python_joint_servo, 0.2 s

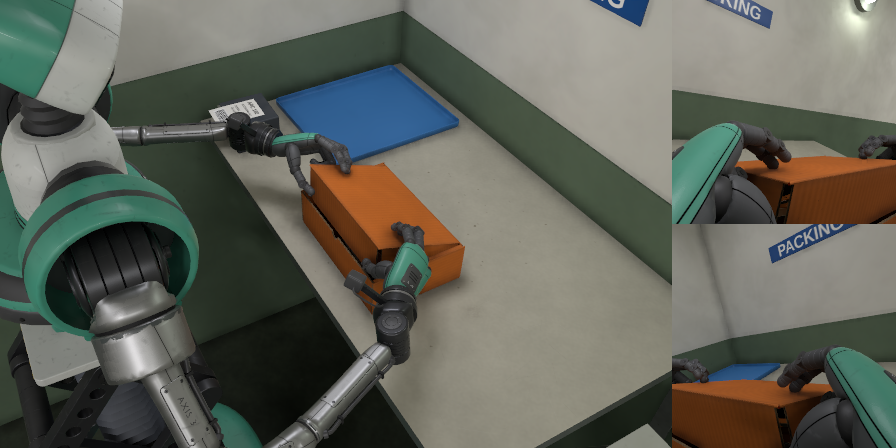R joints 2 42 -17 105 122 -30 -32, 462 -108 126, 9 89 -44, 88 13 45, 66, tips 14 8 125, 23 87 125, 7 90 126, -10 40 66, -22 39 60. L joints 4 43 -19 104 125 -31 -35, 464 109 127, 7 -90 -44, -88 15 -46, 65, tips 13 -8 124, 24 -87 126, 6 -89 125, -10 -40 66, -21 -39 60. Torso joints 329. Base. Camera -5 -806 957, 35 65 -68, 88 -48 -1
right.servo_j([0.035, 0.736, -0.299, 1.834, 2.122, -0.529, -0.560])
right.gripper.move(0.066)
right.move_thumb(0.014, 0.008, 0.125)
right.move_index(0.023, 0.087, 0.125)
right.move_middle(0.007, 0.090, 0.126)
right.move_ring(-0.010, 0.040, 0.066)
right.move_little(-0.022, 0.039, 0.060)
left.servo_j([0.069, 0.758, -0.327, 1.808, 2.183, -0.545, -0.606])
left.gripper.move(0.065)
left.move_thumb(0.013, -0.008, 0.124)
left.move_index(0.024, -0.087, 0.126)
left.move_middle(0.006, -0.089, 0.125)
left.move_ring(-0.010, -0.040, 0.066)
left.move_little(-0.021, -0.039, 0.060)
torso.move(0.329)
base.move(0.000, 0.000, 0.000)

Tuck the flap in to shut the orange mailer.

right.servo_j([0.007, 0.840, -0.326, 1.901, 2.095, -0.466, -0.430])
right.gripper.move(0.063)
right.move_thumb(0.013, 0.009, 0.125)
right.move_index(0.023, 0.086, 0.125)
right.move_middle(0.006, 0.087, 0.125)
right.move_little(-0.021, 0.039, 0.060)
left.servo_j([0.043, 0.862, -0.358, 1.879, 2.158, -0.479, -0.477])
left.gripper.move(0.062)
left.move_thumb(0.011, -0.010, 0.124)
left.move_index(0.024, -0.086, 0.126)
left.move_middle(0.006, -0.088, 0.125)
left.move_little(-0.022, -0.039, 0.060)
